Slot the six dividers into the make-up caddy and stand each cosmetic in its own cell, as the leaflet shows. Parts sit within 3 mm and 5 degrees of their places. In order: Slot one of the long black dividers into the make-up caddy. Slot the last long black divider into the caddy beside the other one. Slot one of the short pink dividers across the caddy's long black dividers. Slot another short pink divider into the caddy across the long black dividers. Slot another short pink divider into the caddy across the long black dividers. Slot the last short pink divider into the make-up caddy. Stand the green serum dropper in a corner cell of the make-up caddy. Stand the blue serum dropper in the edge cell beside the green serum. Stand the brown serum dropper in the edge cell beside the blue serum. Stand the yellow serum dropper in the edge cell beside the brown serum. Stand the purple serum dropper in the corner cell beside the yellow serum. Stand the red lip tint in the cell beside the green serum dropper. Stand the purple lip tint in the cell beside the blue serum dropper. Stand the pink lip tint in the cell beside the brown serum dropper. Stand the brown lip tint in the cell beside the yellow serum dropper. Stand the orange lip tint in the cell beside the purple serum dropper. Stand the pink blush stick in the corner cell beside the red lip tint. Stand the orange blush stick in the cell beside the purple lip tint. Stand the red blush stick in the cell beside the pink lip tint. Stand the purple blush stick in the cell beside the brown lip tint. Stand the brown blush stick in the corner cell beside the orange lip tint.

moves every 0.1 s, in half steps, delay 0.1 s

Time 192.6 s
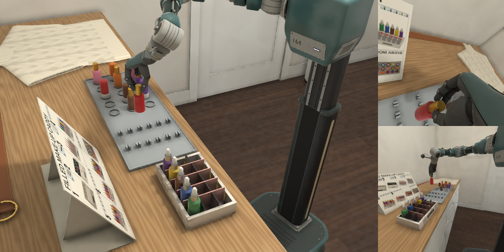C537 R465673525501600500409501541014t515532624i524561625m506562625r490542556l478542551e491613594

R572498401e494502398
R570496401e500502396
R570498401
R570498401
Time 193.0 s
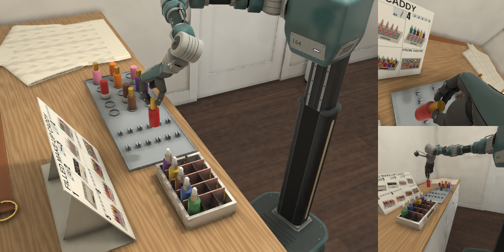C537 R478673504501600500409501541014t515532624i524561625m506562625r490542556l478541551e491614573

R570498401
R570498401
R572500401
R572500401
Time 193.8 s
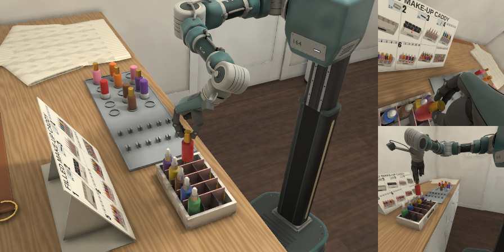C537 R505674464501600500409501541014t515532624i524561625m506562625r490542556l478541551e508620530

R561550415e579482411
R549564435e569510433
R529566460
R516560484
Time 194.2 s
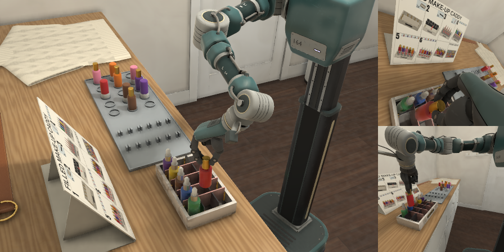C537 R516685448501600500409501541014t515532624i524561625m506562625r490542556l478541551e521623517

R502530496
hold
hold
hold
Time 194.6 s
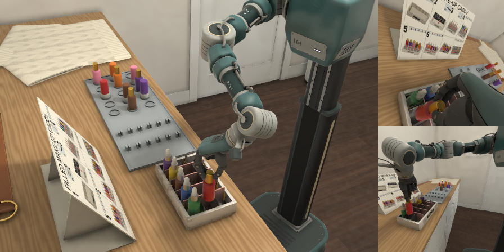C537 R517691447501600500409501541014t515532624i524561625m506562625r490542556l478541551e523626516

R502498502
hold
R504502502
R504506504500500502500
R504512504502498502500
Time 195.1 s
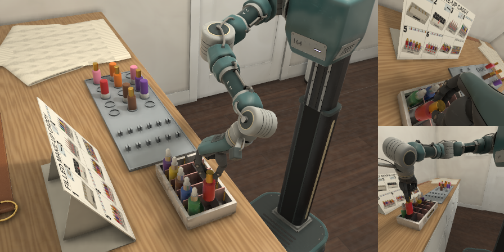C537 R517692447501600500409501541014t515532624i524561625m506562625r490542556l478541551e522626516

R502518504
R502524502e506530502
R502532502e508538502
R502542502
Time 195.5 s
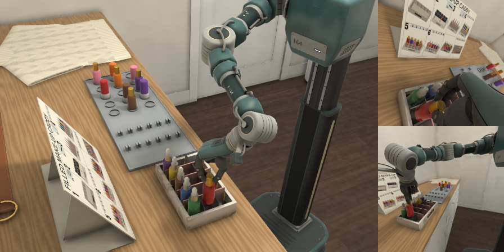C537 R517697447501600501408500540014t515532624i524561625m506562625r490542556l478541551e523631516

R502546502
R504544502e514536500
R504534502e514534498
R502524502e512528498
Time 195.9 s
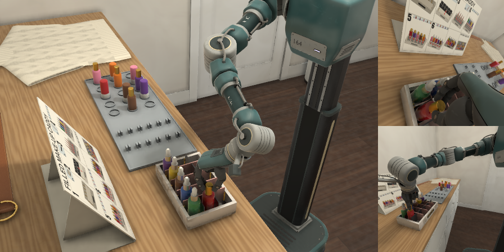C537 R517705447501600501408500540014t515532624i524561625m506562625r490542556l478541551e526638516

R502514500e508512498
R502510502
hold
hold
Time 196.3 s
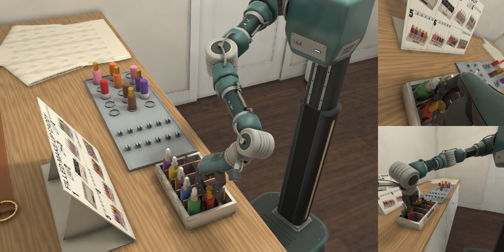C537 R517707447501600500408500540014t515532624i524561625m506561625r490542556l478541551e526639516

Rt501507498i499496499m500497499
Rt501500500i500500501m500499500
Rt500499500i500501500m500501500
Rt500499500i500502500m500502500
Rt500498500i500502499m500503500
Rt500498500i500503500m500503500
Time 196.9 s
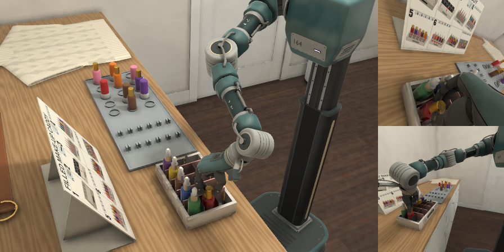C537 R517708447501600500408500540019t515530624i524564625m506564625r490542556l478541551e526640516

Rt500497500
Rt500498500i500502500m500502500r500499502l500499501
Rr500497503l501497503
Rt500499500i500501500r500499506l501498505
Rm500501500r500499504
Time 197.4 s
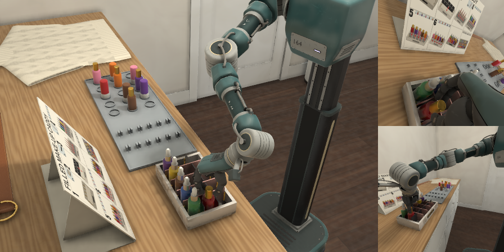C537 R517708447501600500408500540024t515527624i524566625m506567625r490540558l478539553e526640517

Rr500500503
Ri500501500r500500502l500500502
Rr500500502
Rr500500502l500500502
Rr500500502
Rr500500502l501500502
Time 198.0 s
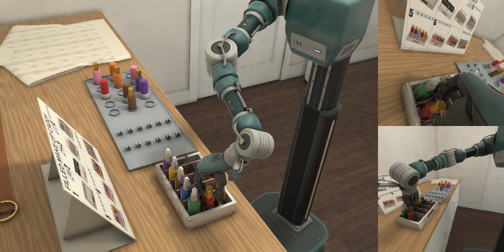C537 R517708447501600500408500540026t515527624i524567625m506567625r490540565l479539559e526640517

Rr500500502
R502500502
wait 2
R500468504
R498438508
R487420534
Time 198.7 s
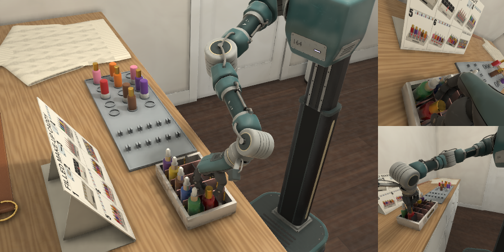C537 R517704448500600500408500540026t515527624i524567625m506567625r490540566l479539559e524637517

R477430564e429456551
R465450591e417450569
R458474605e419446581
R456492613e425458591
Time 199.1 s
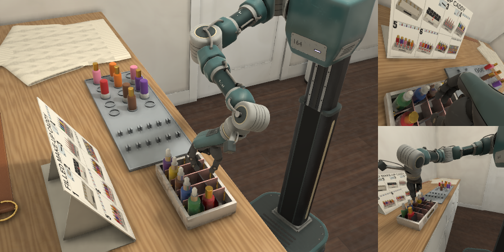C537 R512692461500600500408500540026t515527624i524567625m506567625r490540566l479539559e509628531

R458498613e435454591
R458502613e445466593
R458500611e450476603
R458500611e458486605
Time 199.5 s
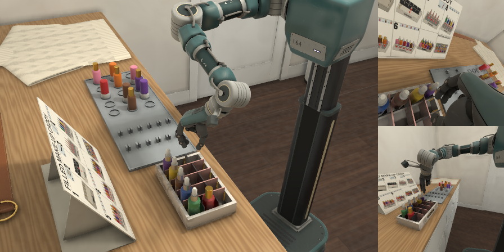C537 R503691484500600500408500540026t515527624i524567625m506567625r490540566l479539559e497621550

R458500611e466488607
R458500611e474490610
R458498611e480486618
R458500611
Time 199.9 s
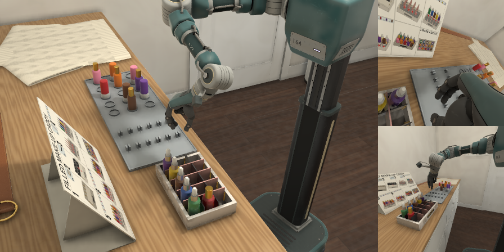C537 R494691507501600500408501540026t515527624i524567625m506567625r490540566l479539559e491618573

R458498611
R460498609
R460498609e516488622
R458500609e526490620
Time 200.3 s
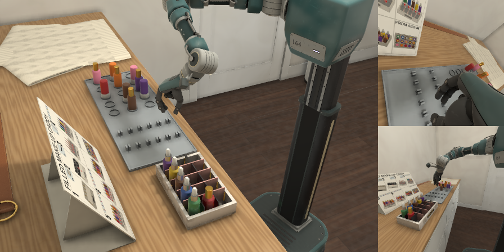C537 R485691529501600500408501540026t515527624i524567625m506567625r490540566l479539559e492616598

R458498611e536492623
R458500611e546498625
R458498611e554498617
R458498611
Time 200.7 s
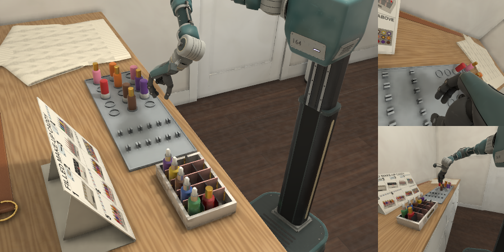C537 R476691552501600500408501540026t515527624i524567625m506567625r490540566l479539559e501615623

R458496609
R458498609500500500500
R458498609
R458498611
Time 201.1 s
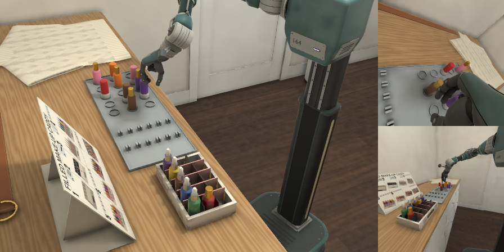C537 R467691574501600500408501540026t515527624i524567625m506567625r490540566l479539559e515616642

R458498611
R458498611e569510551
R458500609e561512543
R460508607
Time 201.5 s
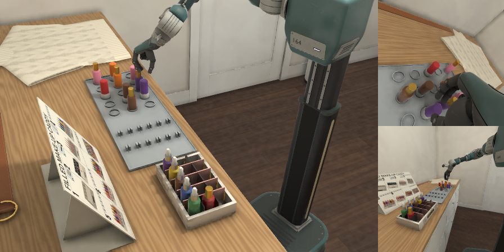C537 R458691597501600500408501539026t515527624i524567625m506567625r490540566l479539559e529618653

R462520603t500499500
R471536580
R481548550
R494536522
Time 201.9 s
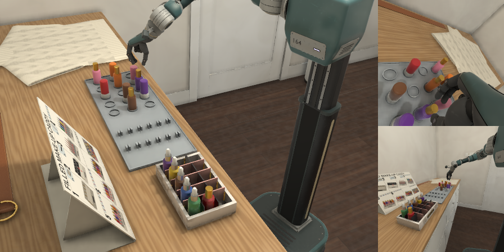C537 R451696615501600500408501539026t515526624i524567625m506567625r490540566l479539559e534618656

hold
hold
hold
R502498498
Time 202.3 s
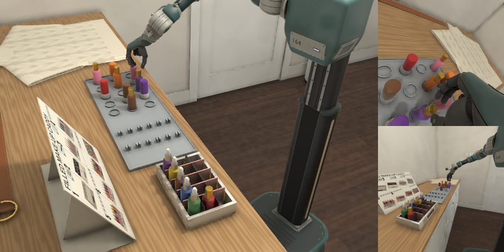C537 R450699617500600500408500540027t515526624i524567625m506567625r490540566l479539559e534618655

hold
hold
R502498496
hold
R502498496
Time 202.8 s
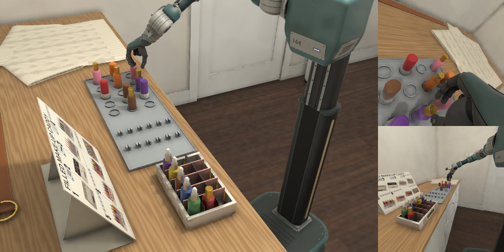C537 R450699617500600500408500540027t515526624i524567625m506567625r490540566l479539559e533618655

hold
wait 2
R504512500
R504524502
R506532502
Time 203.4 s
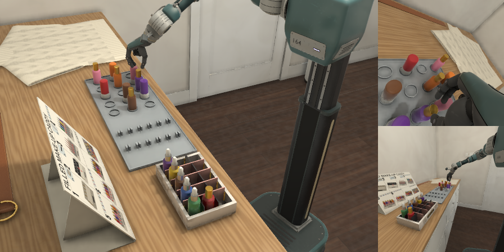C537 R450701617500600500408500540027t515526624i524567625m506567625r490540566l479539559e532617655

R504530502t500502500i500498500m500498500
R504520500t500505500i500496500m500495500
R504512500
R504502500500502500500t500504500i500496500m500495500
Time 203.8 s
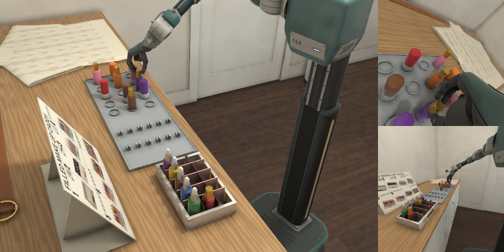C537 R451706617500600500408500540021t515529624i524565625m506564625r490540566l479539559e530617654

R502500500t500504500i500496500m500495500
Rt500499500i500496500m500495500
Rt500502499i499500500m500499499
Rt501508498i499498499m500498498r500500498l500500499
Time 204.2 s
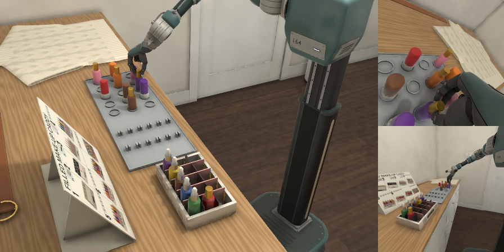C537 R451707617500600500409501540017t515529625i524561625m506560626r490540566l479539559e530617653

R504486500t501515496i499497499m500496498r500500497l500500497
R504464500t501515496i499494498m500494498
R504434498i499493498m500493497r500500497l501500497e532506519
R504408496m500492497r500500497l501501498e532508519
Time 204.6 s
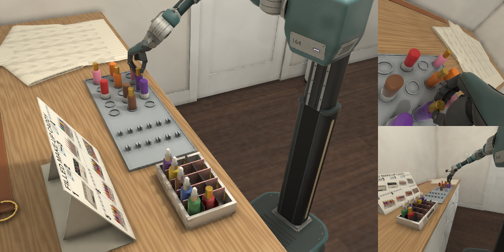C537 R451702617500600500409501540015t515532624i524562625m506561625r490540563l479539557e533618655

R508398482l501501498e526506514
R519406456500500498500r500500497l500500498e508504504
R529426428
R535450409r500501497l500500498
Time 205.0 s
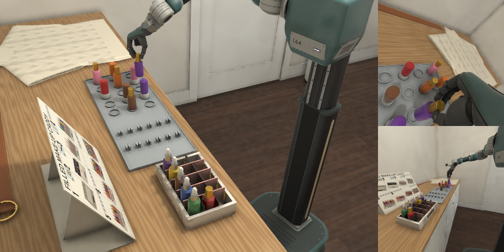C537 R453683612501600500409501540014t515532624i524562625m507561625r490540560l479540554e536619657

R540470397
R542484393
R544492393m499493497r500501498l500501499
R544496393
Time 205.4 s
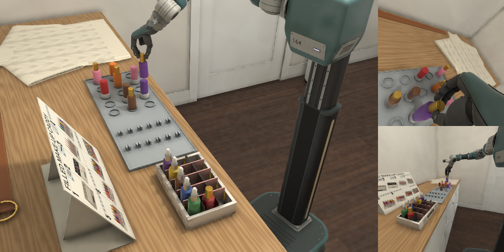C537 R461678592501600500409501540014t515532624i524562625m507561625r490541558l479540552e526617650

R544498391
R544498391r499501499l500501499
R544498393
R546498393
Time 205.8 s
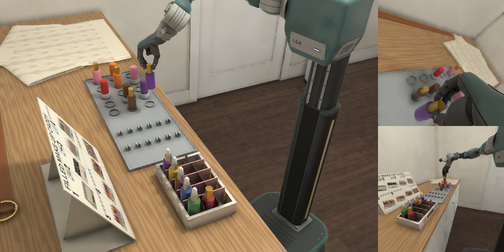C537 R469678570501600500409501540014t515532624i524562625m506561625r490542556l478541551e511615637

R546500393
R544498393
R544498393
R546498393
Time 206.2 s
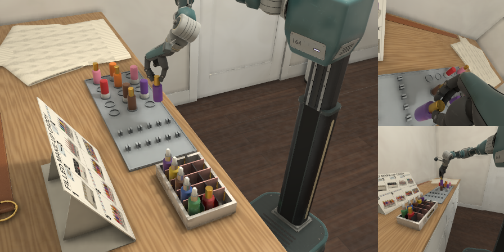C537 R477678548501600500409501540014t515532624i524562625m506561625r490542556l478542551e498615616

R546498393
R546500395498498500500
R546498395
R546498395
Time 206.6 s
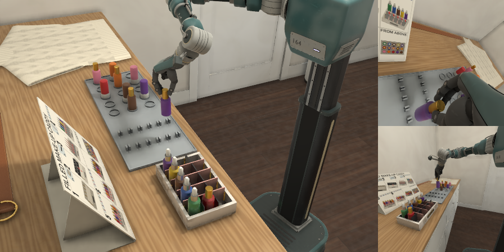C537 R485678526502600499408502540014t515532624i524562625m506561625r490542556l478542551e491617593

R546498393
R546500393
R546498393
R544500395
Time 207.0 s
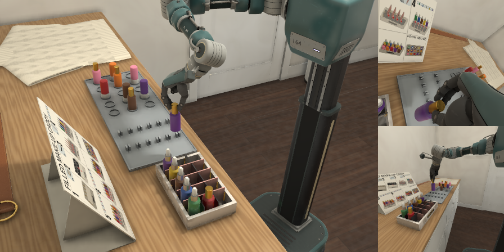C537 R494678505502600499408502540014t515532624i524562625m506561625r490542556l478542551e492620569

R544498395
R546498395
R546502395
R546508395
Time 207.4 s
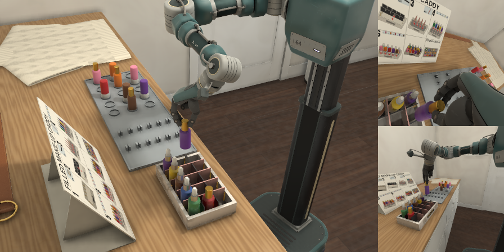C537 R502678483502600500408502540014t515532624i524562625m506561625r490542556l478542551e498623547

R544518399
R542532403498500502500
R535548423
R525560450e549436429
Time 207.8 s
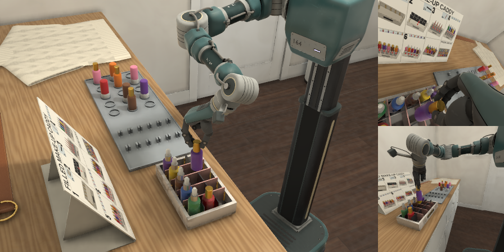C537 R510683463502600500408502540014t515532624i524562625m506561625r490542556l478542551e509627529

R512550476
R498520494
Rt500513496r500501500
hold
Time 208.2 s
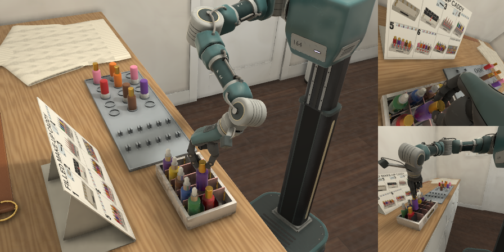C537 R513692458501600499408502540014t515532624i524562625m506561625r490542556l478542551e513618524

hold
hold
hold
hold
R504498502
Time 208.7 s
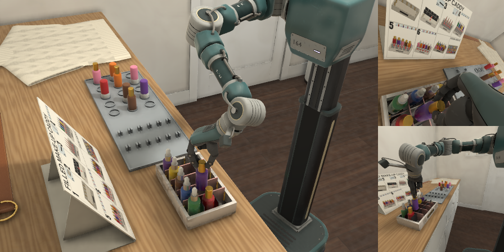C537 R512692458502600499408502540014t515532624i524562625m506561625r490543556l478542551e513618524

hold
hold
hold
R504502500502500502500
R504506500504500504500
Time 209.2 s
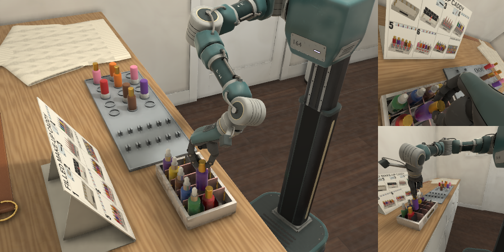C537 R512691458502600499408502540014t515532624i524562625m506561625r490543556l478542551e513618524

R504512500
R502518500
R502530500
R502538502
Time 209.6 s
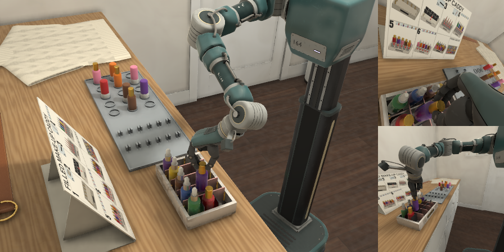C537 R512695458500600501408500540014t515532624i524562625m506561625r490543556l478542551e514621523

R502544502e506546500
R502546500e508556502
R502540500e508552504
R502530500e508536502
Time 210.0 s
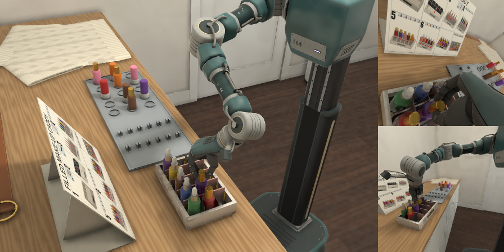C537 R512704458500600501408500540014t515532624i524562625m506561625r490543556l478542551e516630523

R504520502e506528502
R504512502e504522502
hold
hold
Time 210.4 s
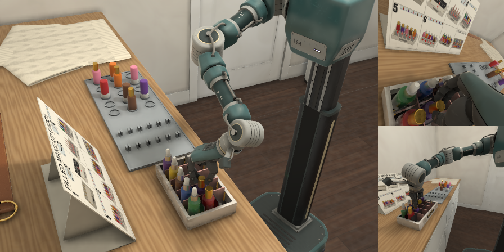C537 R513707458500600501408500540014t515532624i524562625m506561625r490543556l478542551e516634524

hold
R500502500t500509497i499495498m500495498
Rt500503499i500498499m500498499
Rt500499500i500501500m500501500
Ri500502500m500502500
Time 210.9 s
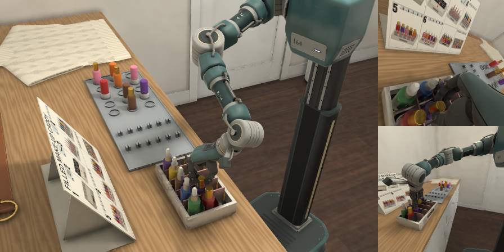C537 R512707458500600501408500540015t514531624i524561625m506561625r490543556l478542551e516634524

Rt500499500i500503500m500502500
Rt500498500i500503500m500503500
Rt500496500i500503500m500504500
Rm500503500
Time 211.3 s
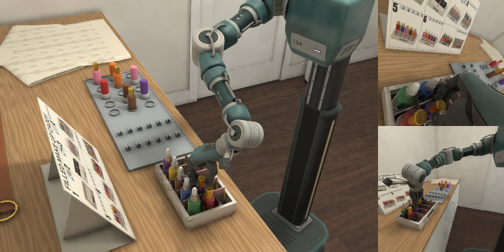C537 R512708458500600501408500540021t514529624i524565625m506564625r490543556l478542551e516635524

Rt501499500m500503500r500499501l500499501
Ri500501500r500500503
Rt501500500r500499504l501498505
Rr500497504l501499504
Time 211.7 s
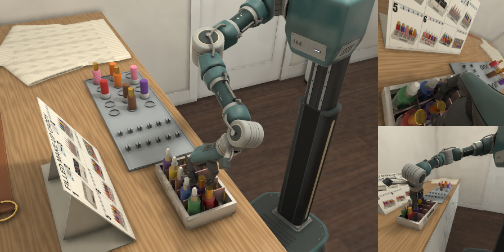C537 R512708458500600501408500540025t515527624i524567625m506567625r490542559l478540553e516634524

Rr500498506l501498504
Rl500500504
Rl500500504
Rr500500502l500500502
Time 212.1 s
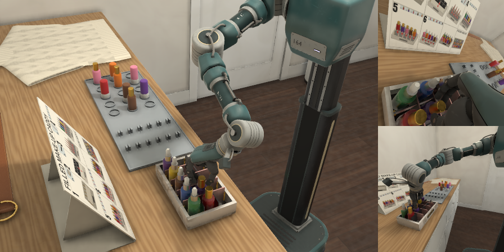C537 R512708458500600501408500540026t515527624i524567625m506568625r490540564l478539558e516634524

R504482502
R502454502r500500501l501500501
R492428514
R477418540
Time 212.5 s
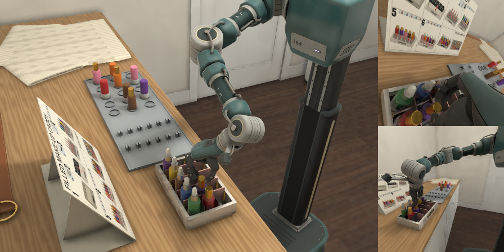C537 R512700459500600501408499540026t515527624i524567625m506568625r490540566l479539560e514631525

R461430567e441456561
R447452587e437458577
R438474597e441456585
R438490601e447464593
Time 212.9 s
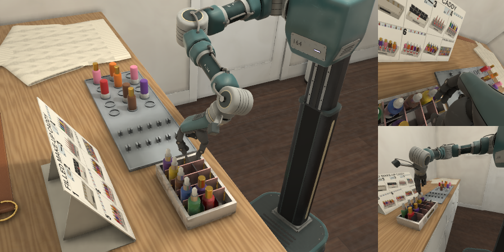C537 R502689475500600500408499540026t515527624i524567625m506568625r490540566l479539560e501622541

R438496601e454476595
R440500601e460482601
R438498601
R438500601
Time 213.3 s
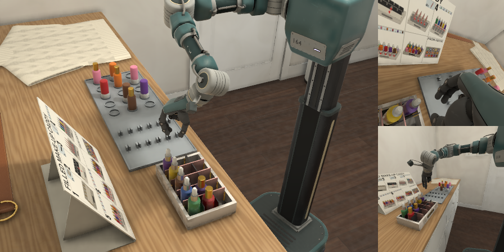C537 R489689495500600500408500540026t515527624i524567625m506568625r490540566l479539560e493617562

R438500601
R438500601e488488606
R440498599e494484606
R440498599e502490608
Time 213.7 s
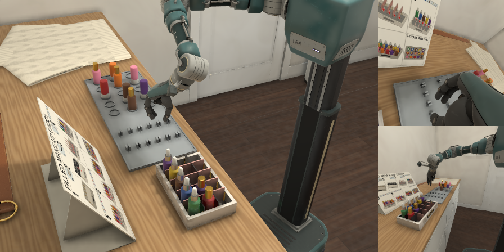C537 R476689516500600500408500540026t515527624i524567625m506568625r490540566l479539560e491615584

R438498601e508500608
R438500603e516504606
R438498601500500500500
R438498599
